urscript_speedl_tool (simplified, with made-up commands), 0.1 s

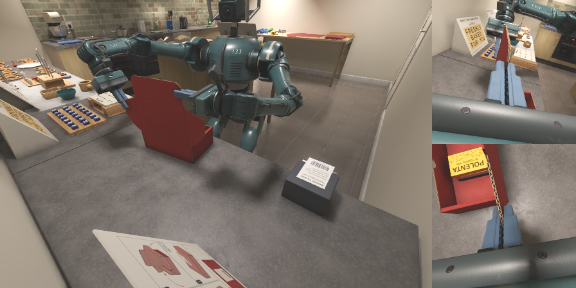R -343 298 683, 48 83 -26, -48 0 -88, 2. L -112 209 560, -88 0 48, 48 0 88, 2. Base. Camera 480, -1 58 82, 100 1 0

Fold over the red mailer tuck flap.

right: speedl(in_tool([0.000, 0.000, 0.000, 0.00, 0.00, 0.00]), a=5)
right: rq_move(255)
left: speedl(in_tool([-0.010, 0.044, -0.001, 0.02, -0.03, 1.26]), a=5)
left: rq_move(255)
set_base([0.000, 0.000, 0.00])
